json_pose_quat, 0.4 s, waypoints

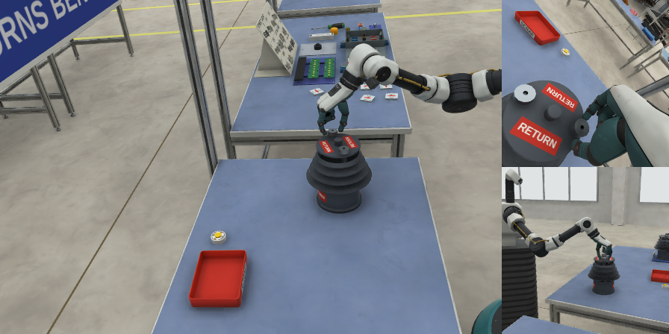R 530 -566 226, 0 0 -100, 95 -30 -1, 20, tips 15 23 124, 15 72 125, 7 44 63, -10 42 56, -22 41 51. Base. Camera 1222 418 923, -32 -77 -56, -88 46 -12
{"arm": {"position": [0.530, -0.566, 0.226], "rotation": [0.003, -0.808, -0.590, 0.001], "gripper": 0.020, "thumb": [0.015, 0.023, 0.124], "index": [0.015, 0.072, 0.125], "middle": [0.007, 0.044, 0.063], "ring": [-0.010, 0.042, 0.056], "little": [-0.022, 0.041, 0.051]}, "base": [0.000, 0.000, 0.000]}

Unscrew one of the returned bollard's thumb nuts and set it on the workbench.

{"arm": {"position": [0.531, -0.566, 0.226], "rotation": [0.002, -0.978, -0.208, -0.001], "gripper": 0.022, "thumb": [0.015, 0.022, 0.124], "middle": [0.007, 0.044, 0.074], "ring": [-0.010, 0.040, 0.063], "little": [-0.022, 0.041, 0.056]}}
